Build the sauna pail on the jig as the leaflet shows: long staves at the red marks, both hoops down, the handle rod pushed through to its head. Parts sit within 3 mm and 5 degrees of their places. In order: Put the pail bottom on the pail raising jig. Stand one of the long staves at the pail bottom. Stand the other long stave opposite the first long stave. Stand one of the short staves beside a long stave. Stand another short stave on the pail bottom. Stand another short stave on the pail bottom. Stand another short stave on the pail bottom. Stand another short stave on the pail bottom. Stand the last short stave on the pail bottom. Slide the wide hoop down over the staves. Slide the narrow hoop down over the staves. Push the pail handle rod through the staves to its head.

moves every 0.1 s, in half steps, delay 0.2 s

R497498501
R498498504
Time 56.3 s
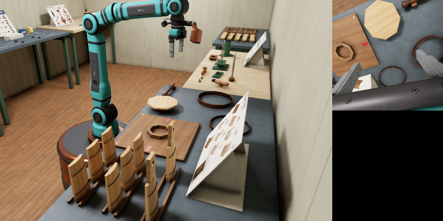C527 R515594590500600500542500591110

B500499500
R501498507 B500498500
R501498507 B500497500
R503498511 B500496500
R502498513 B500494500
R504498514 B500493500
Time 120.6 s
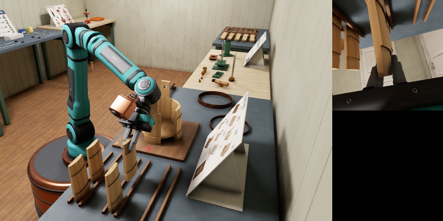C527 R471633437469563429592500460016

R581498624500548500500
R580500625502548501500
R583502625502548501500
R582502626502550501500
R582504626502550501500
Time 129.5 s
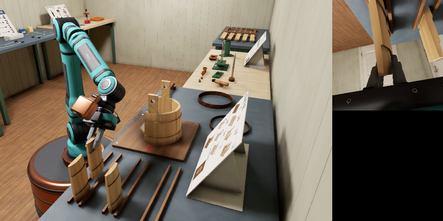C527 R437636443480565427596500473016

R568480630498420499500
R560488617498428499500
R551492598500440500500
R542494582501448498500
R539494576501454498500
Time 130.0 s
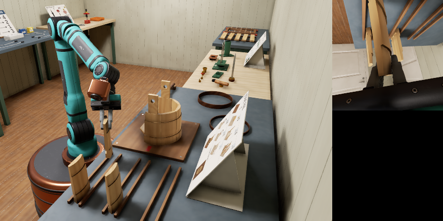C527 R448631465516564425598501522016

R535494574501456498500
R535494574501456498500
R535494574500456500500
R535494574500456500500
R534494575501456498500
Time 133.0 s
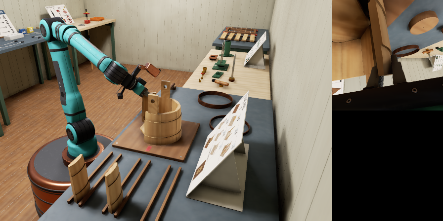C527 R487639548568565535455499589016

R510508478
R508502481
R506498485
R503498490500500500500
R500498496500500500519
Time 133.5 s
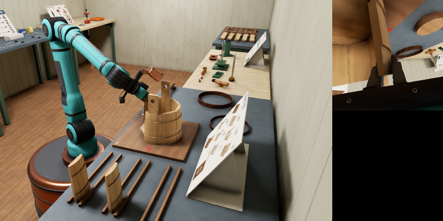C527 R490641543568565534456499590016

hold
hold
hold
R499498502
hold
hold
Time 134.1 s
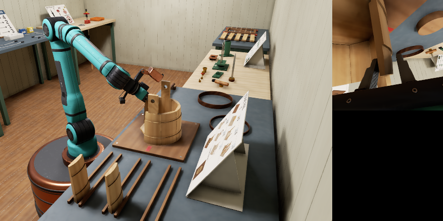C527 R490641543568565534456499590035

R494488499
R486474497
R475446491
R462424482500502500500
R451416455500516500500
R442424427500534500508
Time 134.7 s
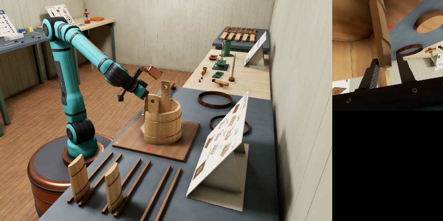C527 R487634541568565534456499590035

R439448394500556500500
R438472371500572500500
R438490355498582499500
R437500348498586499500
R434502346498588499500
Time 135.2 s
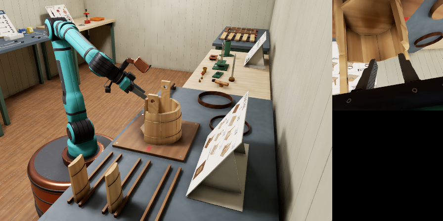C527 R476624520576565508491498600043

R431504346498590499500
R430504348496590500500
R430502353496588500500
R439500374496576500500
R448500394496564500500
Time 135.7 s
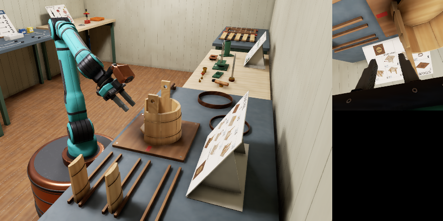C527 R463626489567565463550498587043

R456500413496552500500
R461500422497548501500
R460500426497546501500
R460500426497546501500
R460502426497544501500
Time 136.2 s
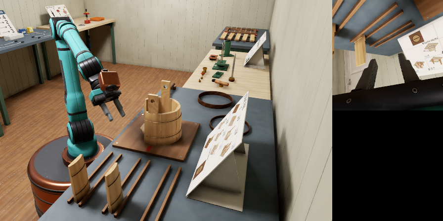C527 R454626470548564440579499561043

R461500429497544501500
R461500429497544501500
R461500429497544501500
R461500429497546501500
R459500425497548501500
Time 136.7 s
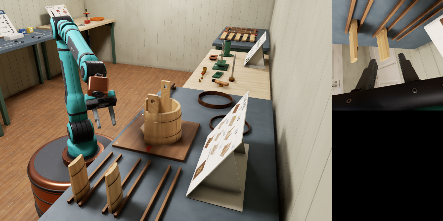C527 R447627455527564428594499535043

R447500410497558501500
R437504390497570501500
R433506384497576501500
R436510392497572501500
R452514421497554501500
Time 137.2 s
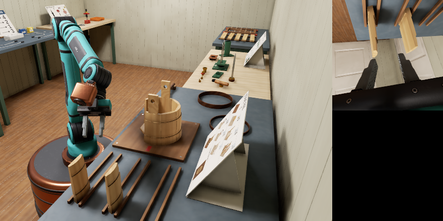C527 R437628436496564423600499494043

R468516451498536504500
R484512475
hold
hold
R499500502500502500500
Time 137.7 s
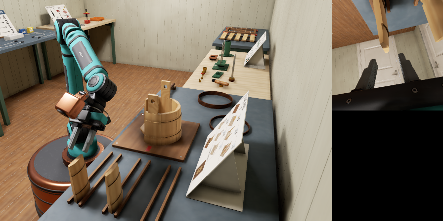C527 R430630425476563426595500469043

hold
hold
R498504499
R497512494
R493530483
R491544475
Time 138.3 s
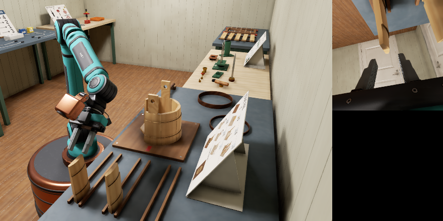C527 R430632424475563426595500468043

R489554469
R489556469
R489546474
R492532482
R496518491
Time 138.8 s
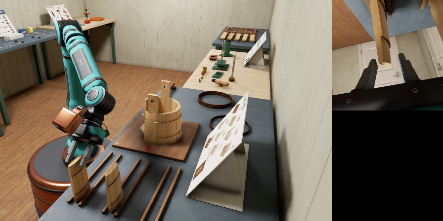C527 R428642418475563427595500468043

hold
hold
R499498502498500499460
R499496502500500500460
R498496504500500500460
